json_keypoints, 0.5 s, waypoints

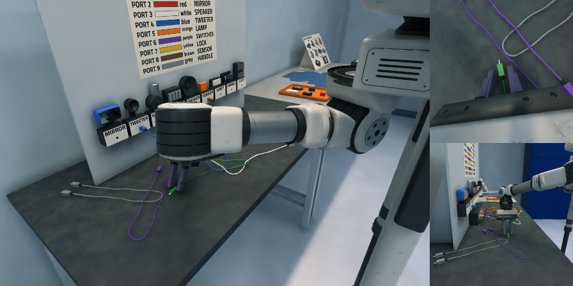R 658 155 21, -5 47 -88, 100 8 -1, 27. Base. Camera 159 556 497, 56 -68 -47, -78 -62 -4
{"arm": {"points": [664.1, 98.2, 127.1, 635.2, 152.7, 21.5, 681.8, 156.6, 21.2]}, "base": [0.0, 0.0, 0.000]}

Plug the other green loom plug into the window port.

{"arm": {"points": [663.8, 98.3, 123.5, 648.4, 153.9, 17.9, 668.3, 155.6, 17.7]}, "base": [-0.1, -0.2, 0.000]}
